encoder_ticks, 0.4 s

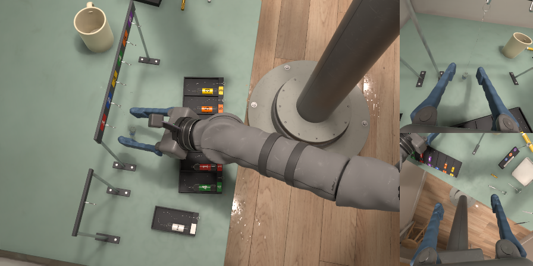R joints 107 38 -86 120 -110 117 -137, 399 -115 341, 0 0 -100, 3 -100 0, 124. L joints 73 26 -104 80 -147 14 -138, 696 -19 83, 57 -63 -53, -74 -67 0, 55. Camera 681 307 906, -13 -28 -95, -87 49 -3
3268,2477,1066,3415,794,3380,485,124,2884,2348,868,2953,380,2209,482,55

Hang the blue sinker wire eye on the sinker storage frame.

3268,2477,1066,3415,794,3380,485,124,2883,2399,884,3024,353,2239,481,55
